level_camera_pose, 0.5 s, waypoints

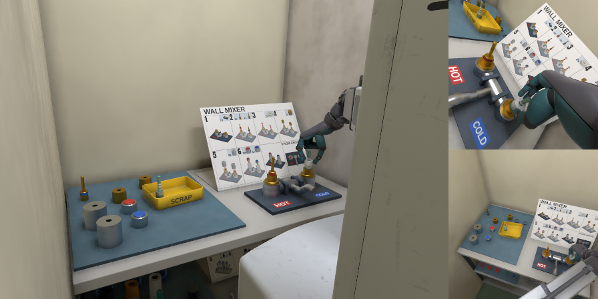R 292 318 997, 0 100 0, -83 0 56, 27, tips 15 27 122, 23 70 123, 6 68 123, -8 32 78, -18 33 70. Base. Camera 433, 1 28 96, 100 -2 0
R573579499500600500417500556027t500500500i500500500m500500500r500500500l500500500 B500500500

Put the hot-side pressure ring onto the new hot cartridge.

R573580499500600500417500556021t500505499i500499500m500496499r500499497l501499498
